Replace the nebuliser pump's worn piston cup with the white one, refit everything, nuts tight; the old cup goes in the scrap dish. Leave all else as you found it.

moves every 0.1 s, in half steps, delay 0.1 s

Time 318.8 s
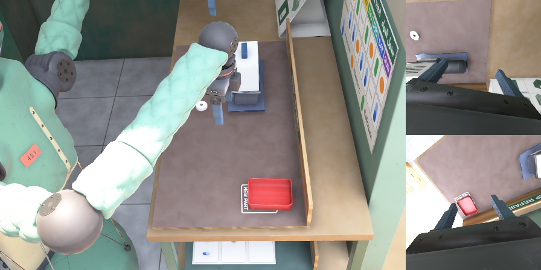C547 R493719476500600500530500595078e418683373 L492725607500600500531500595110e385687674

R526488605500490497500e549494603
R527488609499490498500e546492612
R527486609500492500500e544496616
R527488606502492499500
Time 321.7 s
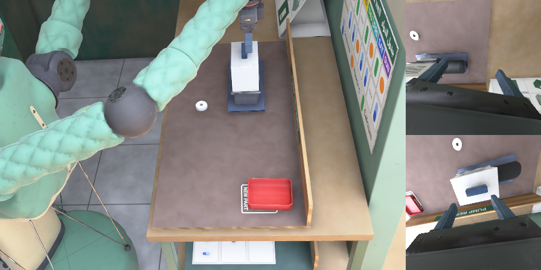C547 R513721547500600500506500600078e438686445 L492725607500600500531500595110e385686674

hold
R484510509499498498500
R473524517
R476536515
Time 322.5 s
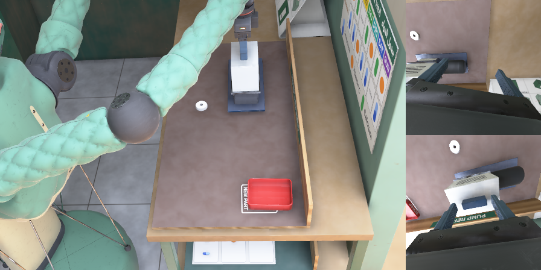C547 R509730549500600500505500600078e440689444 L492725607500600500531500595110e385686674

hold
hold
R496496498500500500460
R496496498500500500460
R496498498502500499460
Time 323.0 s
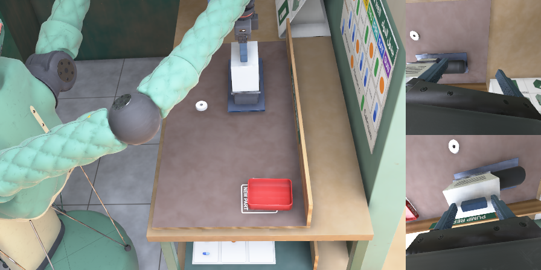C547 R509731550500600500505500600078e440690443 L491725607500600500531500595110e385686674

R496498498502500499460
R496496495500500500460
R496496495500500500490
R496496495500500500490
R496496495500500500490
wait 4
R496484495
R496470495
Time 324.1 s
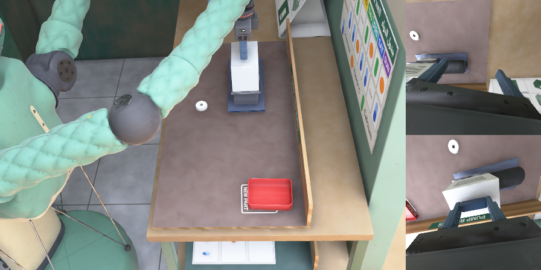C547 R509731550500600500505500600055e440690443 L492725607500600500531500595110e385686674

R496448495
R496434498
R496418501
R497400500
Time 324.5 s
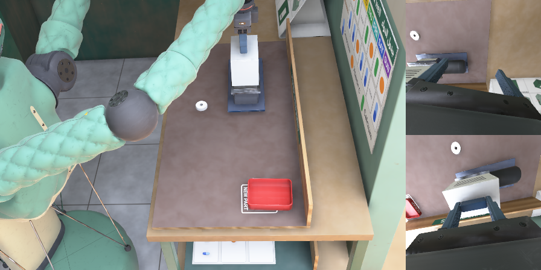C547 R509723549500600500505500600055e439687444 L491725607500600500531500595110e385686674

R499394498
R494402492e477466546
R485430469
R475454442
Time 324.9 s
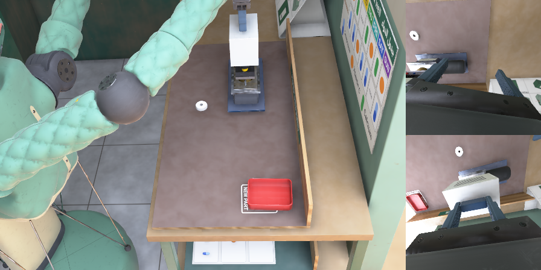C547 R509704549500600500505500600055e434678450 L492725607500600500531500595110e385686674

R466488419
R460510403
R457528400
R456538401e499520392
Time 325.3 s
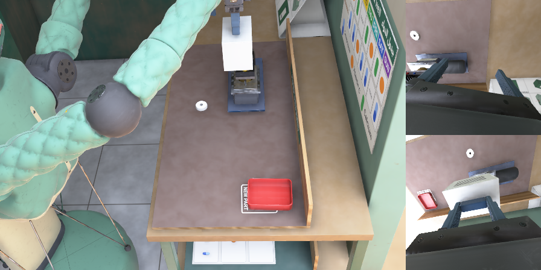C547 R503700534501600500505500600055e432675432 L492725607500600500531500595110e385686673

R457546403e496524395
R459548406e494528403
R459554406e493534404
R462558409e491536408
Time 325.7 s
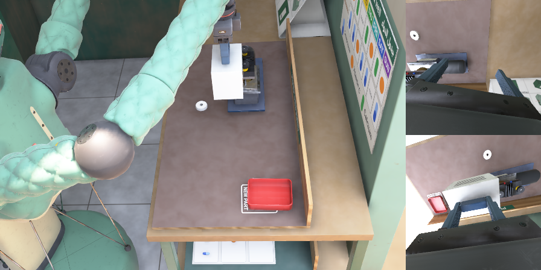C547 R495709514501600500505500600055e430678407 L491725607500600500531500595110e385687674

R463562411e488540412
R462564414e486542416
R463570418e484546420
R465572424e485546427
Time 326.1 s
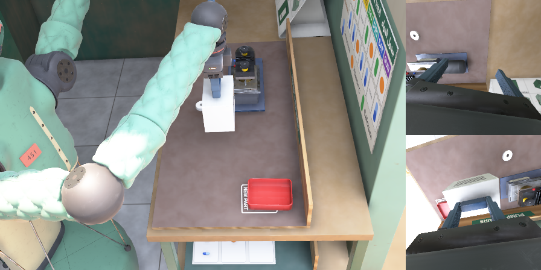C547 R487723496501600500505500600055e426685386 L492725607500600500531500595110e385687674

R469582429e486552433
R474582440e490550445
R482574458e498548462
R488560474e503538480
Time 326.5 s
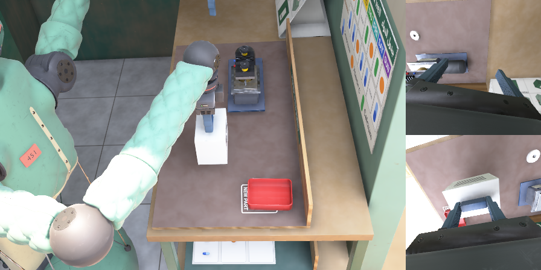C547 R481740482501600500505500600055e421694370 L492725607500600500531500595110e385687674

R493542490e506524495
R495526496e508518501
R496514498
R496510498
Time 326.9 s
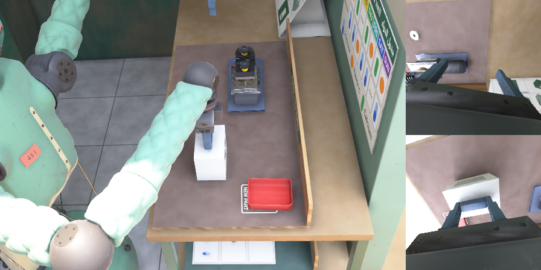C547 R480750478500600500505500600055e421699366 L492725607500600500531500595110e385687674

R498506497
R499500498500500500523
hold
hold
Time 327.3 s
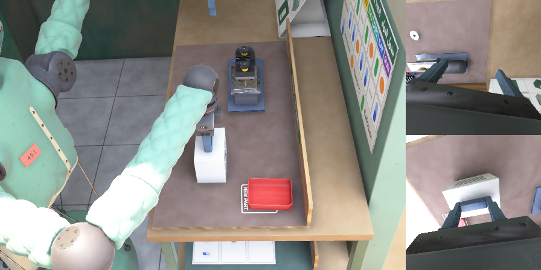C547 R480752478500600500505500600055e421700366 L492725607500600500531500595110e385687674

R497498500
hold
hold
hold
R497474500
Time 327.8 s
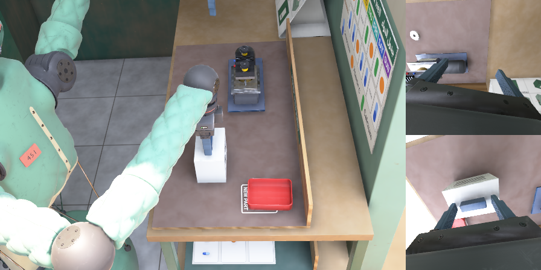C547 R480752478500600500505500600078e421700366 L492725607500600500531500595110e385687674

R497452500
R500442510500504500500
R502448516500508500500
R502466513500508500500e515500524
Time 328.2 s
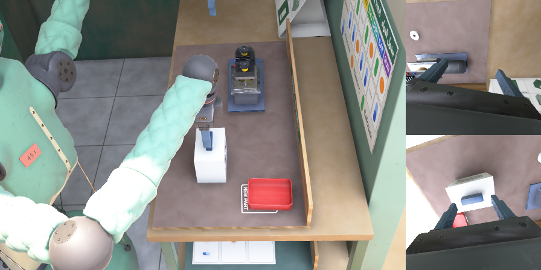C547 R480743480500600500507500600078e421697367 L491725607500600500531500595110e385687674

R501488504e518530512
R499498498e522552504
R498496497502500499464e522554504
R500488510500508500500e518516519
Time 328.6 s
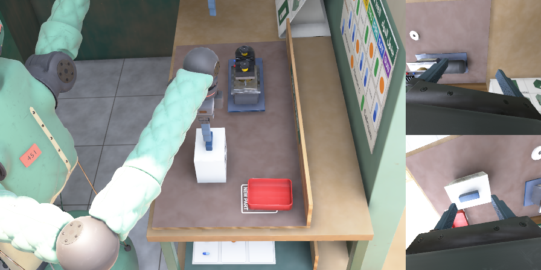C547 R481741481500600500510500600078e423700369 L492725607500600500531500595110e385687674

R508476529500520500500e515478538
R513466545499532498500
R515468551499536498500
R516472550500536500500
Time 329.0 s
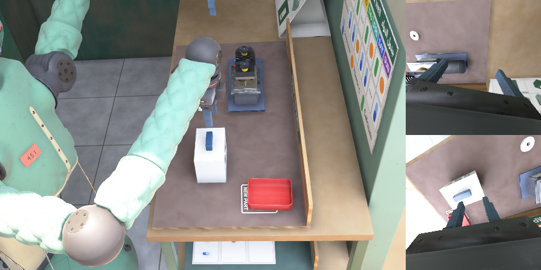C547 R483736488500600500526500597042e426698374 L491725608500600500531500595110e385687674

R518476549502538499500
R516478550502538499500
R515480551500536500500
R517480554500536500500
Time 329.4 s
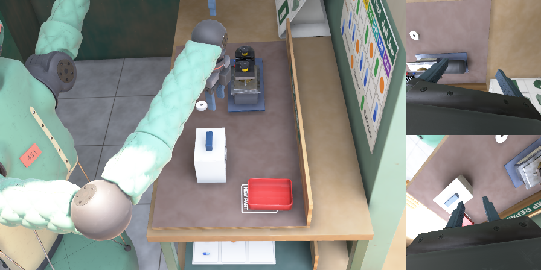C547 R487732498500600500550500586042e429693385 L492725607500600500531500595110e385687674

R518482556502538499500e518482566
R517484554502538499500e516480567
R516486553500536500500
R517486554499538498500
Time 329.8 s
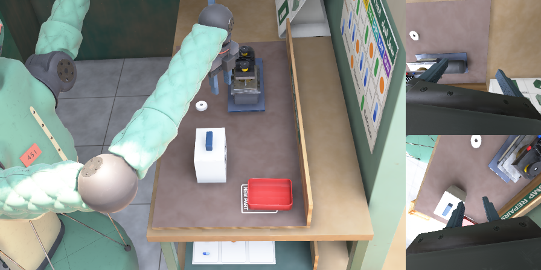C547 R492729510500600500572500570042e432688397 L492725607500600500531500595110e385687674

R517488554499538498500
R517488554502536499500
R516488553502536499500
R517488554502538499500
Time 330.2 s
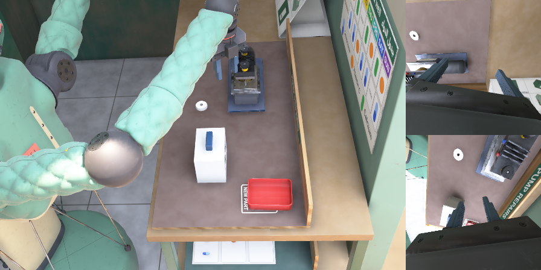C547 R496727522500600500588500548042e434684410 L492725607500600500531500595110e385687674

R517490554499538498500
R518492556500536500500
R518492556500536500500
R517494554502536499500
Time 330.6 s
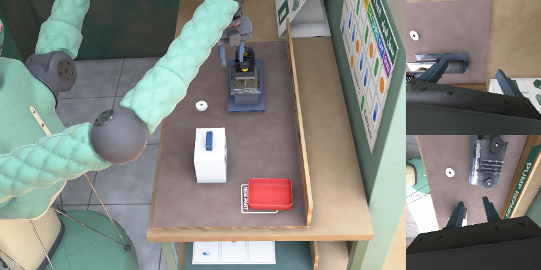C547 R500726533499600499597501523042e435682423 L492725607500600500531500595110e385686674

R517494554500538497500
R519496553500538497500e502500582
R517496554500538500500
R514498554500536500500
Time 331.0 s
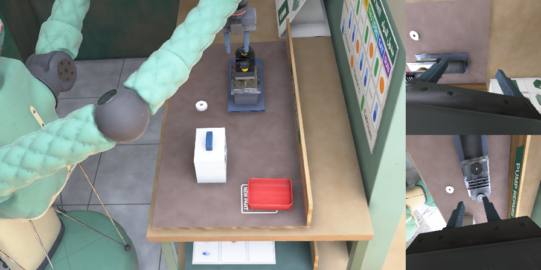C547 R505725545500600500600500496042e436680437 L492725607500600500531500595110e385686674

R517500554500536500500
R516502546500536497500
R511504539500534497500
R506506525502528499500
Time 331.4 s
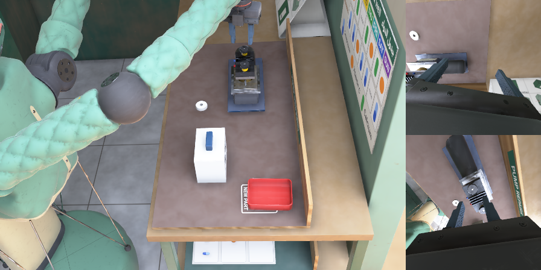C547 R509726556500600499595500470042e435681451 L492725607500600500531500595110e385686674

R502510516500520500500
R501508504500510500500
R498506501
R499504498
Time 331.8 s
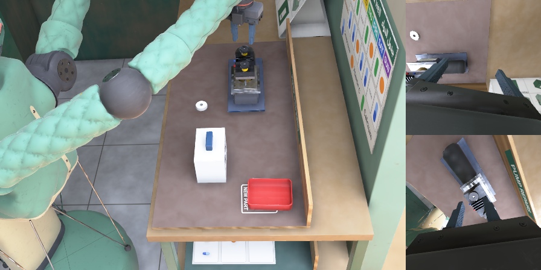C547 R510728559499600500591500458042e435682456 L492725607500600500531500595110e385686674

R497504500
R496502498
hold
hold
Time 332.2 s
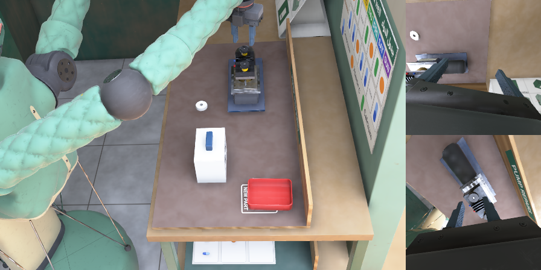C547 R510730559499600500591500458042e436683456 L492725607500600500531500595110e385686674

R497496500
hold
hold
R496500498
R497516500
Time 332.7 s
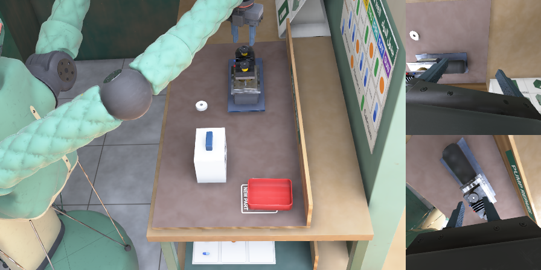C547 R510730559499600500591500458042e436683456 L492725607500600500531500595110e385686674

R497532500
R497534500
R499524498
R499512498
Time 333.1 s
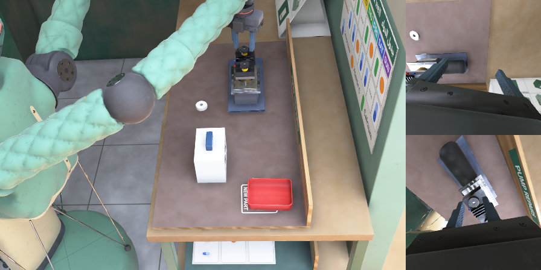C547 R510736559499600500591500459042e437685455 L492725607500600500531500595110e385686674

R496502498
hold
hold
R497496500502502499460
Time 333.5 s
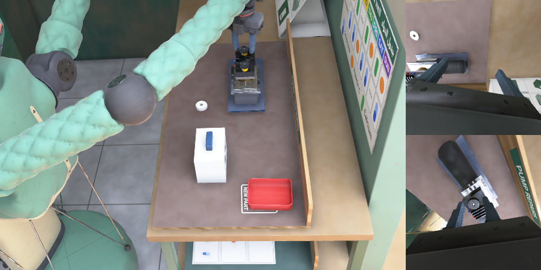C547 R510737559500600500591500458042e437686455 L491725607500600500531500595110e385686674

R497496500500502500460
R496496498500500500460
hold
hold
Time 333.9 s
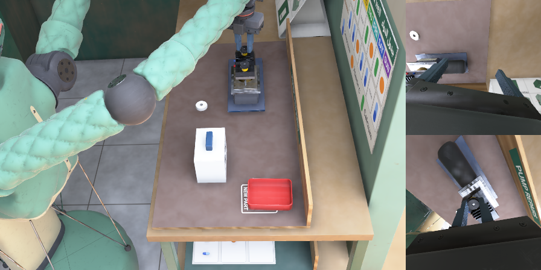C547 R510737559500600500591500458025e437686455 L492725607500600500531500595110e385686674

hold
R496496498500456500500
R496496498500410500500
R496496498500388500500
R496496498500386500500e509532516
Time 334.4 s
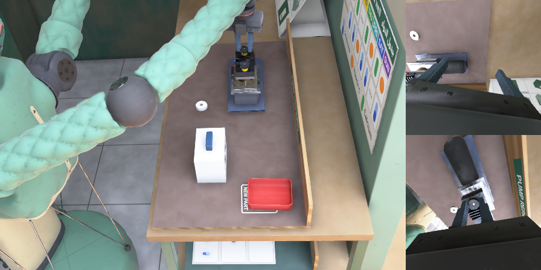C547 R510737560500600500599500486025e438688454 L492725607500600500531500595110e385686674

R496496498502388499500
R496496498500388500500
R496496498500390500500
R497496500500390500500
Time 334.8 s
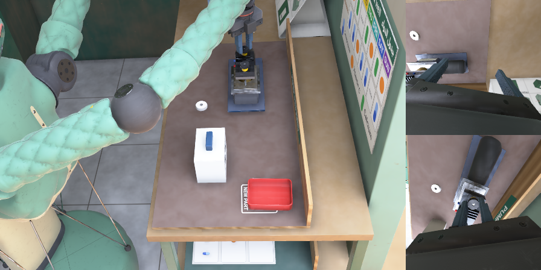C547 R510737559500600500578500562025e440692453 L492725607500600500531500595110e385686674

R497496500500388500500
R497496500501388502500
R497496500501390502500
R497496500500390500500
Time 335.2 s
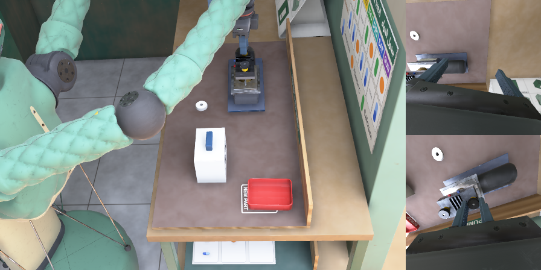C547 R510737559500600500510500600025e442697453 L492725607500600500531500595110e385686674

R497498500502390499500
R497498500500396500500
R497498500500430500500
hold
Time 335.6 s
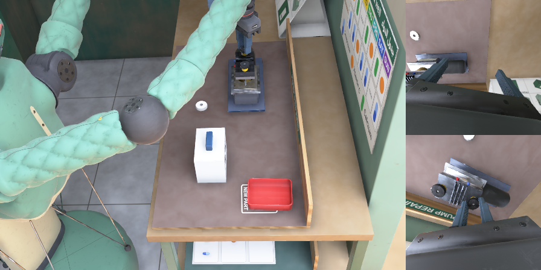C547 R510737559500600500438500578025e443701452 L492725607500600500531500595110e385686674

hold
hold
R497498500502500499517
hold
hold
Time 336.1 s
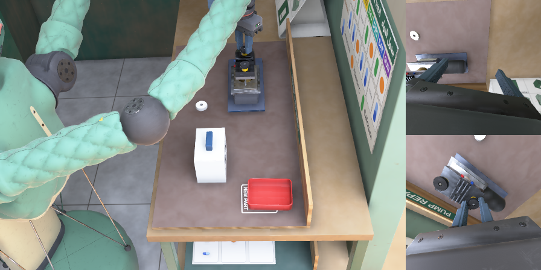C547 R510737559500600500428500570025e443701452 L492725607500600500531500595110e385686674

hold
R496496498500524500500e498498521
R496496498500564500500
R496494498500592500500
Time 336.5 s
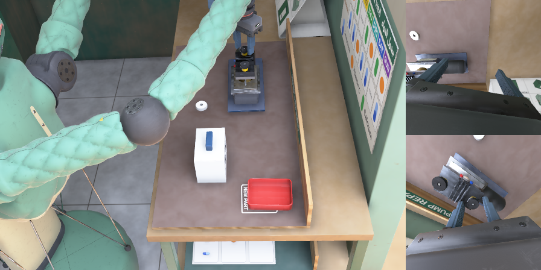C547 R510737559500600500433500574042e443701452 L492725607500600500531500595110e385686674

R497496500500604500500
R497496500500604500500
R496496498500604500500
R498496497502602499500
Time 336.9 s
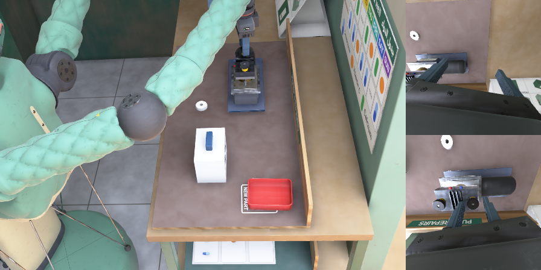C547 R510737560500600500497500600042e442697453 L492725607500600500531500595110e385686674

R498496497502604499500
R496486498500582500500
R496468498500542500500
R496452498500518500500e489482530
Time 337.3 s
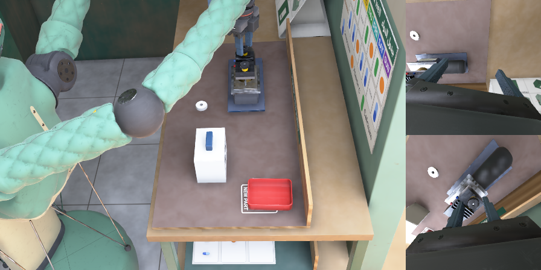C547 R510736559500600500561500579042e441694453 L492725607500600500531500595110e385686674

R497444492500512500500
R497440485500518500500
R496442481500528500500
R495444476500534500500
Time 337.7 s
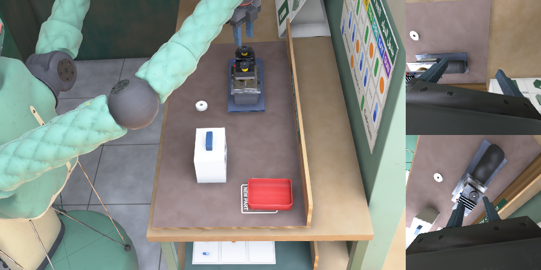C547 R510726558500600500571500570042e438688454 L491725607500600500531500595110e385686674

R496448474500534500500
R495450466502536499500
R495454462500536500500
R496466456500536500500
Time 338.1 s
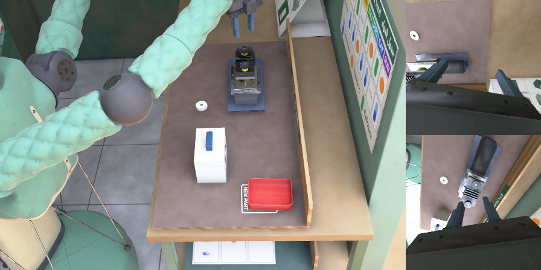C547 R510716553500600500586500551042e436682451 L492725607500600500531500595110e385686674

R495484452500536500500
R494508455500536500500
R497530465500536500500
R496546478500536500500
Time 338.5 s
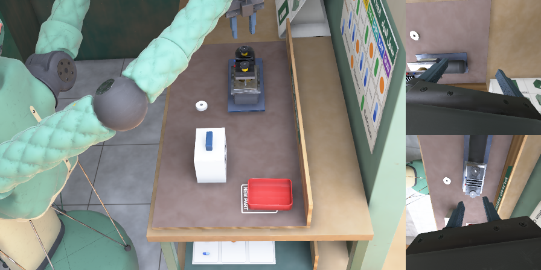C547 R509712544500600500597500526042e435678442 L491725607500600500531500595110e385686674

R495552486500536500500
R495546494500534500500
R496538495500532500500
R496528495500528500500e505512514 L496496498
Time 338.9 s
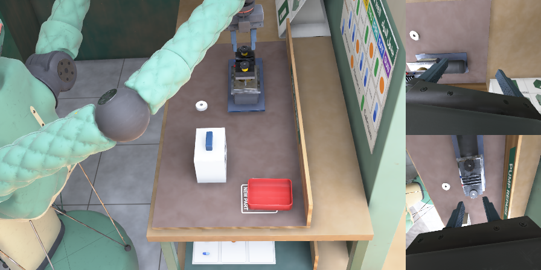C547 R509723541500600500600500501042e436681437 L492725607500600500531500595110e385686674

R498520497500520500500
R496512498500510500500
R497508500
R496506498
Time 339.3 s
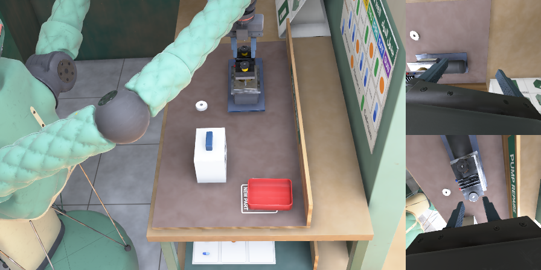C547 R509728540500600500599500486042e436681436 L492725607500600500531500595110e385687674

R497504500
R496502498
hold
hold
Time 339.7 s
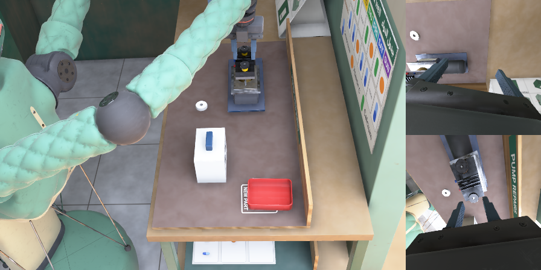C547 R509730540500600500599500486042e436682436 L492725607500600500531500595110e385686674

hold
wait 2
R499516498
R499532498
R497536500
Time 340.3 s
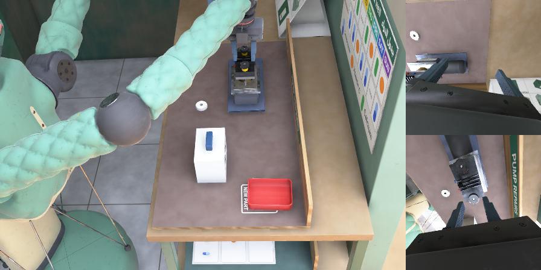C547 R509732540500600500599500486042e436682436 L491725607500600500531500595110e385686674

R497522500
R496510498
hold
hold
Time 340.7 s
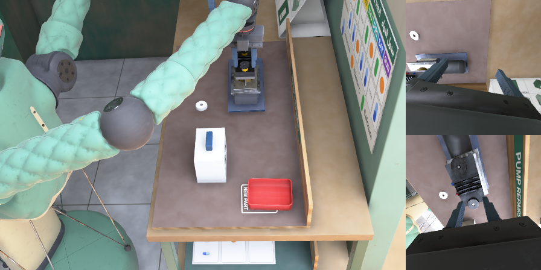C547 R509737540500600500599500486042e438685435 L492725607500600500531500595110e385687674

R497496500500502500460
R497498500500502500460
R497498500500500500460
R496496498502500499466
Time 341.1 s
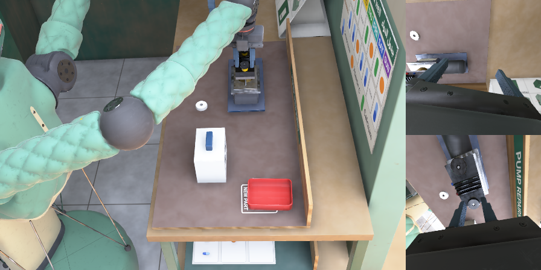C547 R509737540500600500599500485026e438685435 L492725607500600500531500595110e385687674

R496496498
R496496498500500500500
hold
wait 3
R496496498500460500500
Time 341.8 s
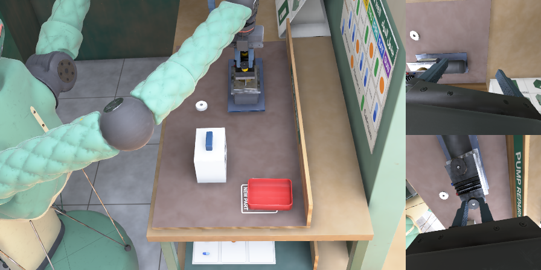C547 R509737540500600500599500485026e438685435 L492725607500600500531500595110e385687674

R496496498500418500500
R496496498500400500500
R496496498500400500500e514532512
R496496498500400500500
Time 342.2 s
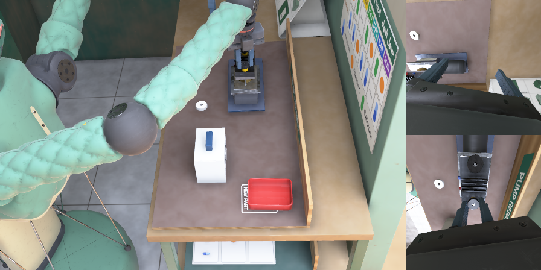C547 R509737540500600500595500530026e439689434 L492725607500600500531500595110e385686674

R496496498500400500500
R497496500500398500500
R497496500500400500500
R497496500500398500500
